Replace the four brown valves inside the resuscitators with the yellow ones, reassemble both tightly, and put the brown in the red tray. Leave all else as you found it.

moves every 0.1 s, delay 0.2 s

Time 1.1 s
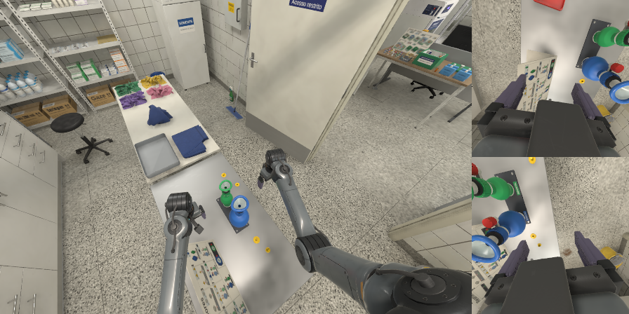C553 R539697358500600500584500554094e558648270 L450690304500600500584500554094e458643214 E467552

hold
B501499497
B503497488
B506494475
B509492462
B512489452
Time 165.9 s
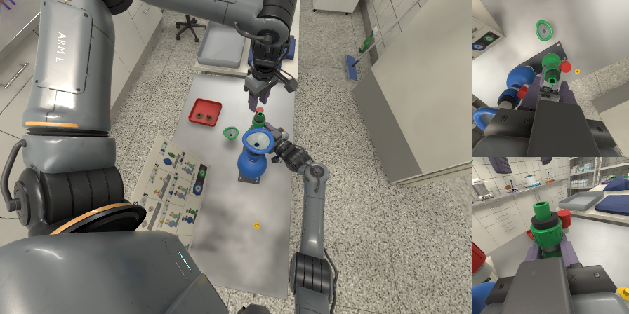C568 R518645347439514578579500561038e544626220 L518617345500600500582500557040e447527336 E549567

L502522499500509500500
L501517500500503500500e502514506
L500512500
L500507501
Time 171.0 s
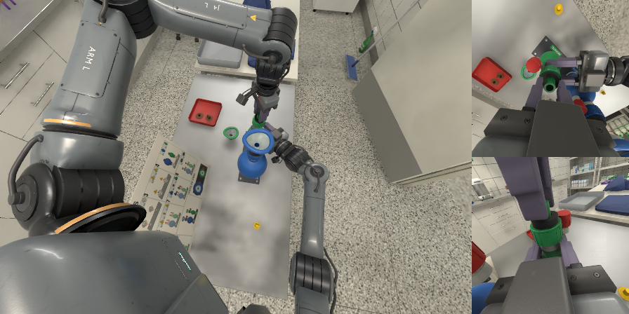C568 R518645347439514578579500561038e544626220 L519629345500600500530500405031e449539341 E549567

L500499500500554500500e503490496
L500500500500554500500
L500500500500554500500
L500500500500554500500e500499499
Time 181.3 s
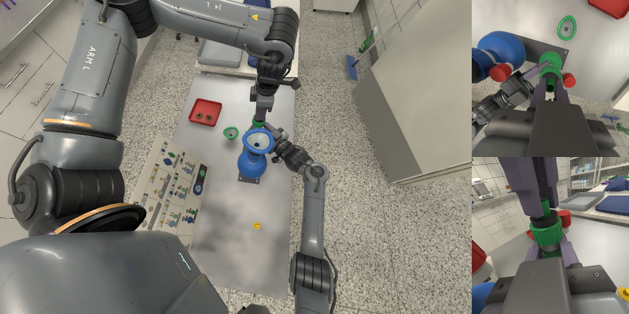C568 R518645347439514578579500562038e544626220 L519628345500600500488500599021e449538340 E549567

L500500499500446500500e500497499
L500500500500446500500
L500500499500446500500e499503501
L500500499500446500500e500497499
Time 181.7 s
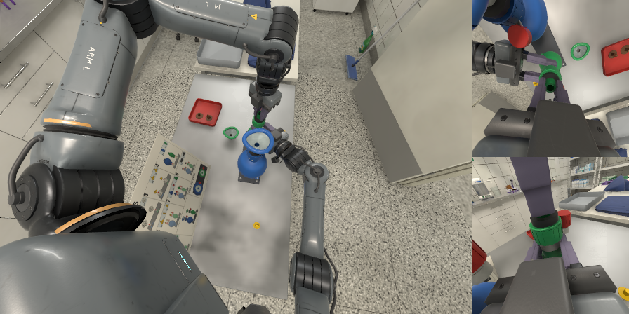C568 R518645347439514578579500562038e544626220 L519628345500600500425500566021e449538340 E549567

L500500500500446500500
L500500499500446500500e500500500
L500500499500446500500e500496499
L500500499500447500500
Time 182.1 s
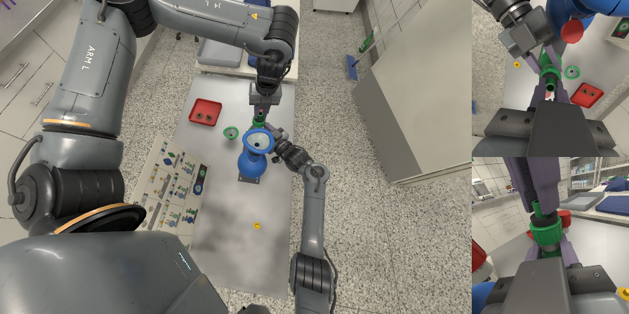C568 R518645346439514578579500562038e544626220 L519628345500600500400500490021e449539341 E549567

L500500500500446500500e500503501
L500500500500446500500e501498499
L500500500500446500500
L500500499500446500500e501501500
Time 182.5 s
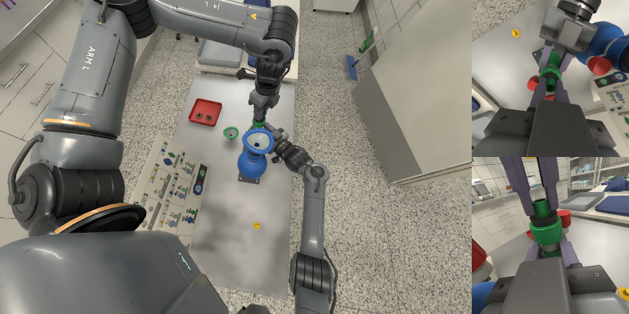C568 R518645346439514578579500561038e544626220 L519628345500600500439500421021e449539341 E549567

L500500500500446500500e502496498
L500500500500446500500
L500500500500450500510
L500500500500469500500
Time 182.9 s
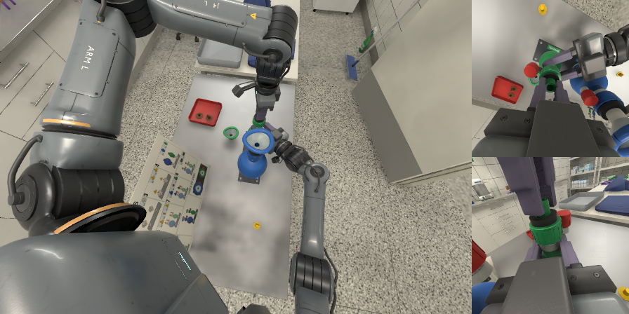C568 R518645347439514578579500561038e544626220 L519628345500600500516500401021e448538340 E549567

L500500500500489500500
hold
hold
hold
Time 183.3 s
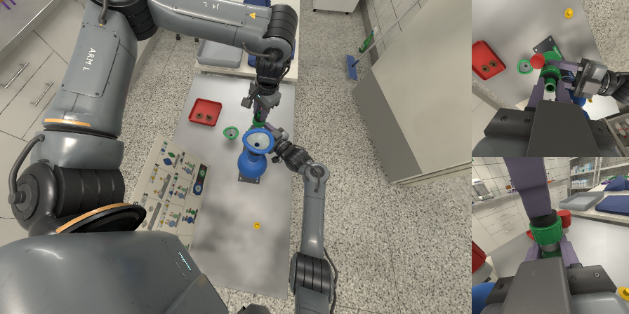C568 R518645347439514578579500561038e544626220 L519628345500600500561500420031e448540341 E549567

L501500500500522500500e503492497
L501500500500544500500
L500500500500552500500
L500500500500553500500
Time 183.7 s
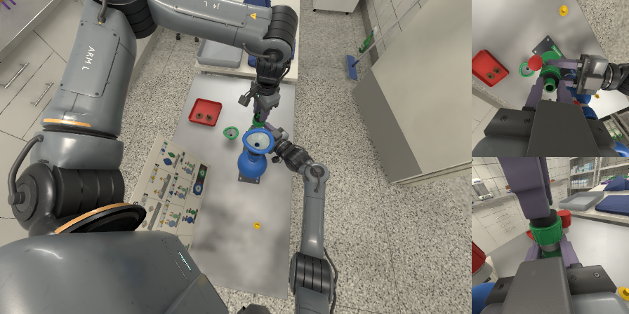C568 R518645347439514578579500561038e544626220 L520628345500600500532500405031e449538340 E549567

L500500500500553500500e503490496
L500500500500552500500
L500499500500552500500
L500500500500552500500e502492496
